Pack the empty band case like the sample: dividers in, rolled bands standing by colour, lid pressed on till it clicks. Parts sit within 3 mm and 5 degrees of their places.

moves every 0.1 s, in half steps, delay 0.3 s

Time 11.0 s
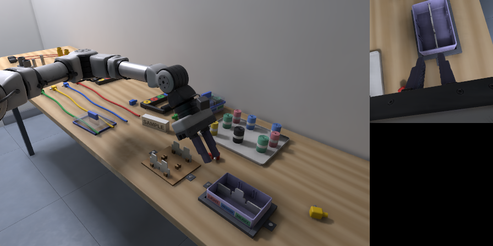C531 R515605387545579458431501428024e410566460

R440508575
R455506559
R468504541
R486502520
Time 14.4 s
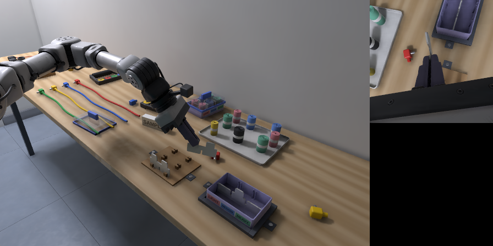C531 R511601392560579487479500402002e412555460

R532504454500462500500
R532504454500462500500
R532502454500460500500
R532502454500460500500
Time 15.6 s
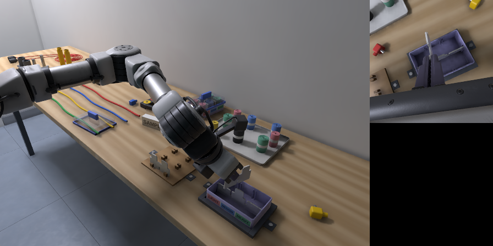C531 R531603362550579536559500419002e463555420

R506500490500492500500e510488477
hold
hold
hold
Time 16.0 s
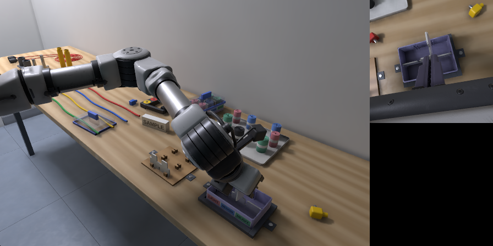C531 R535604356543579544571500430002e468552410

R501512498503498497500
R503526500507496495500
R503532500
R500532500
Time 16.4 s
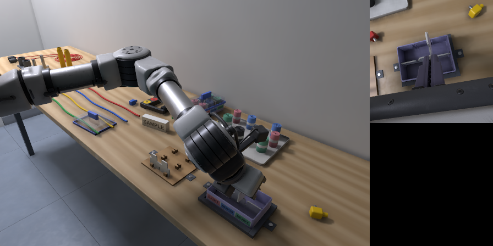C531 R535604356543578545572500431002e468552410

R500532500
R500534500
R500532500
R500526500
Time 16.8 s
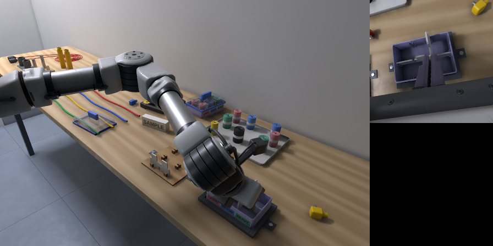C531 R535611356544576547573501431002e469555408

R500516500
hold
hold
R502502501500500500512
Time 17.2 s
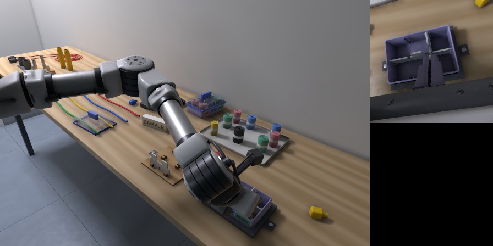C531 R535616356544576547573501431002e469558408

hold
hold
hold
hold
hold
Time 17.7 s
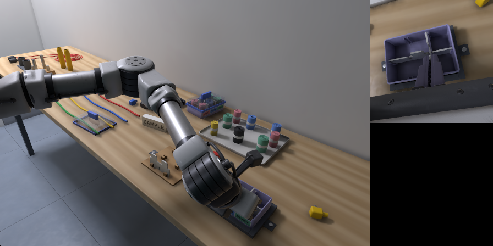C531 R535616356544576548573501431013e469558408

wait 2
R500482497
R498462499500500500510
R497436503500504500500
R494424510502508501500
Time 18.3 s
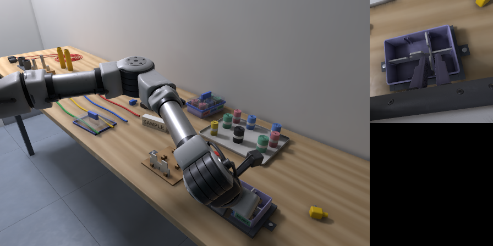C531 R535615356544576548573501431014e469557408

R485444521500520503500
R475478529499532502500
R470500535500538500500
R469506534500538500500
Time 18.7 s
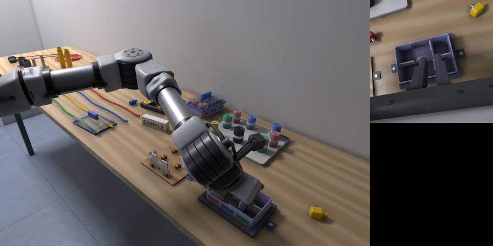C531 R534603357546576546570501428023e467550413

R469506534500538503500
R469506534500538503500
R466506534499538502500
R463506531499538502500
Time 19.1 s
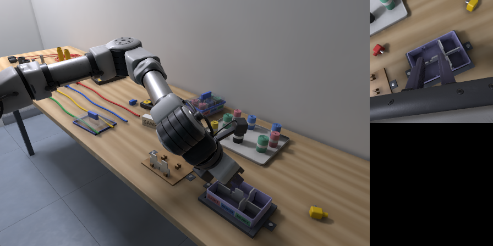C531 R528603364556577532548501412024e456549429

R460506531499538502500
R457506532500538503500
R454506535502538501500
R453504533500538500500
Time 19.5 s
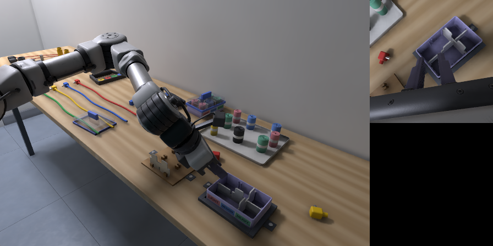C531 R521604371561577515522502403024e442549444

R450504534499538502500
R449504532499538502500e400492543
R447506534499538502500
R446506532499538502500
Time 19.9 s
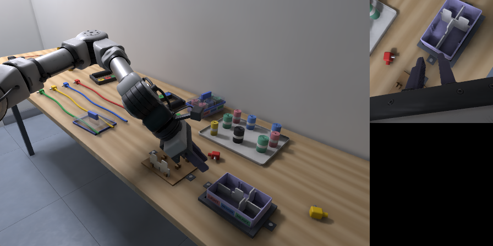C531 R511605378563578498495502400024e423550455

R444506534499538502500
R444504534502538501500
R442506534502538501500
R442506534500538503500
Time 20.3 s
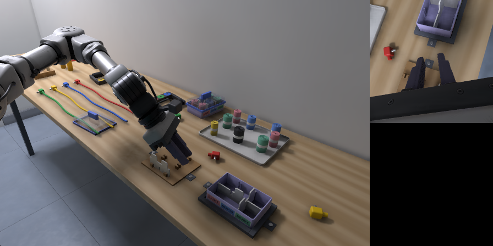C531 R500606385559578481468501405024e401548462

R444506531499536502500
R450504528500534500500
R461504521502526501500
R473502516502518501500
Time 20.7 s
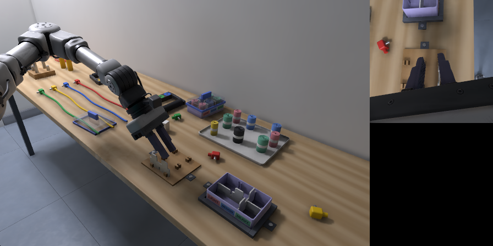C531 R486607392550579464441500419024e383547463

R486502507
R496500502500504500500
hold
hold
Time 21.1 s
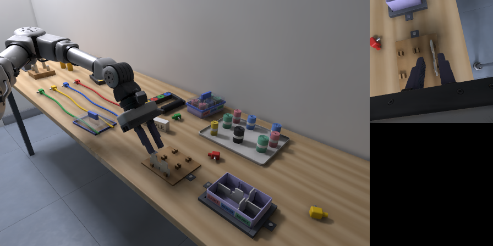C531 R480607396544579458431500428024e375550463

R500518500
R500536500
R500542500
R500536500500500500476
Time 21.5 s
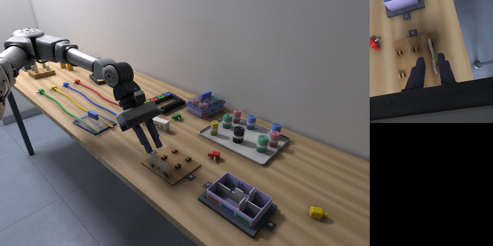C531 R480608396544579458430500429024e375551463

R500524500
R500512500
hold
hold
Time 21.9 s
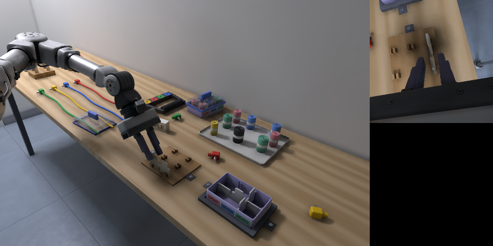C531 R480616396543579457430500429024e376555463

hold
hold
hold
hold
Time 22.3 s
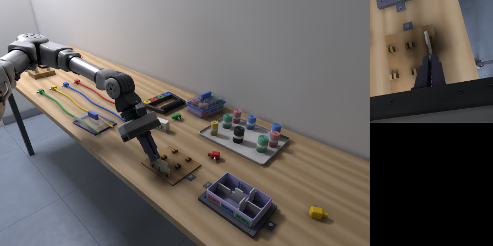C531 R480616396543579458430500429002e376555463

R500482500
R500460500
R500434500500498500500
R505420497500496500500
R525436487500484500500
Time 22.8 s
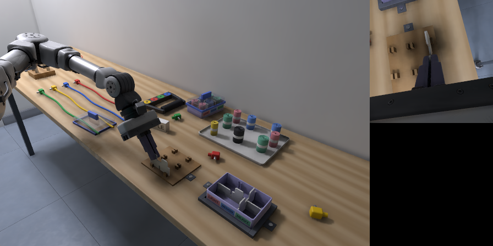C531 R480613396543579457430500429002e376553463

R544466477500472500500
R555490473500464500500
R556500472498462499500
R555504473498460499500
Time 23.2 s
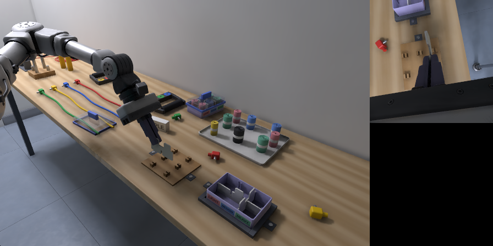C531 R485600393548580463438500421002e380542462

R555504473498460499500
R553504475500460500500
R551504475500460500500
R546502474500462500500
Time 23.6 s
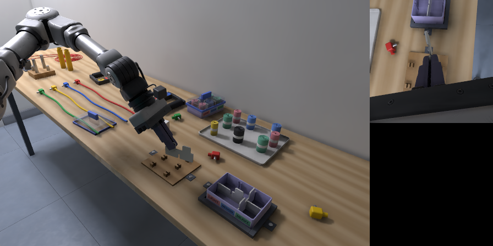C531 R496600388557579477463500407002e397534459

R543502474500462500500
R542504473500460500500
R541504474500460500500
R538504474500460500500
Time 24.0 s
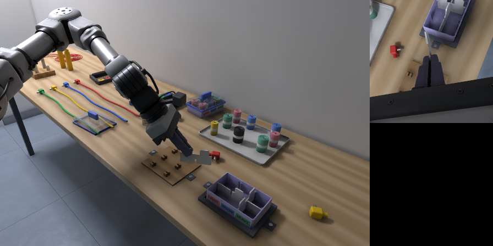C531 R506601382561579494489500401002e416535455

R535504475500462500500e581492448
R533504473500462500500e578494446
R532502472500462500500
R529504472500460500500
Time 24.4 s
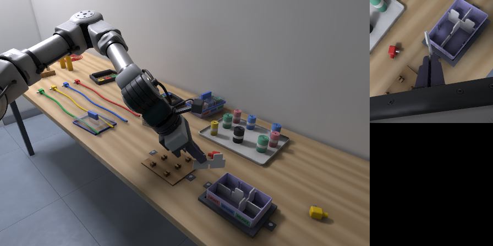C531 R514602377560579511518500402002e434535446

R529504472500462500500
R528502471500462500500
R526502472500462500500
R523502473500464500500
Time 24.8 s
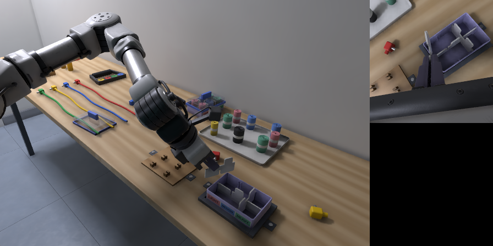C531 R521603371555579527544500410002e449536434

R521502476500468500500
R516502482500476500500
R510502488500484500500
R505500494501492498500
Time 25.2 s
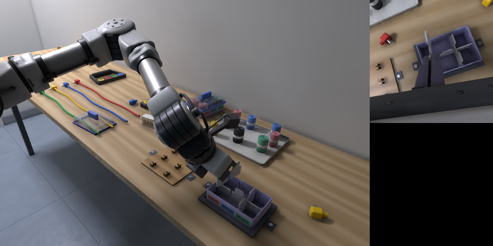C531 R526603366546579540566500425002e460538421

hold
hold
hold
R503514500500498500500
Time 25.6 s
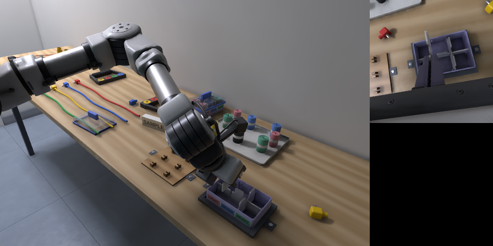C531 R527603364543579544572500430002e462539417

R503530500
R501538498502498501500
R500534497
R500532500
R500536503
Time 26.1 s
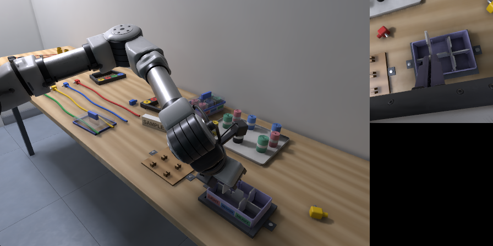C531 R528607364542579545572500431002e464542416

R502532501
R502528501
R502518501
hold
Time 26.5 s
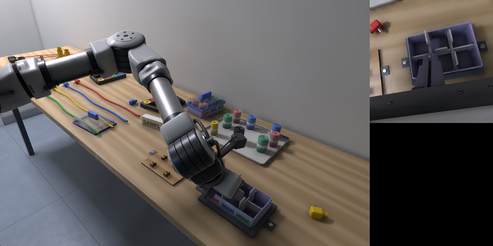C531 R527614364542579545572501431002e465545415

hold
R502502501500500500512
hold
hold
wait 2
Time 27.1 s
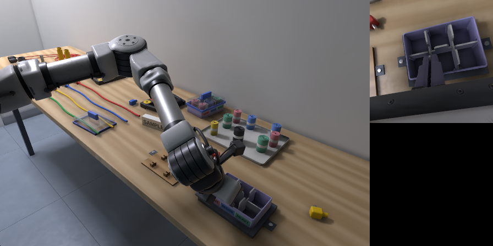C531 R527617364542579545572501431002e465546415

hold
hold
hold
R500484500
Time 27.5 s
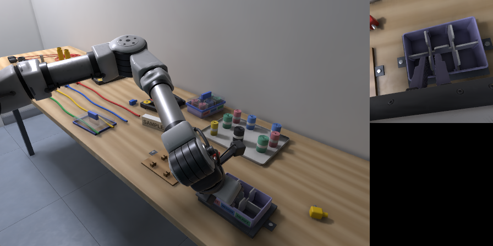C531 R527617364542579545572501431014e465546415

R502464501500500500530
R505438504500502500500
R511426515500504500500
R531444540500514500500
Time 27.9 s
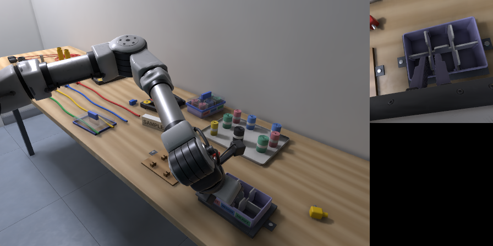C531 R528615364542579545572501431014e464544416

R553474564500524497500
R567496579500530497500
R570502581500532497500
R568504580500532497500e463508550
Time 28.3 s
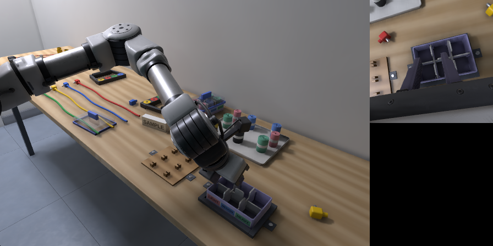C531 R534603371546579541566501424044e459539422

R567504581501532496500e465508544
R567504581501532496500e470514538
R566504580500532497500e474520533
R567504579500532497500
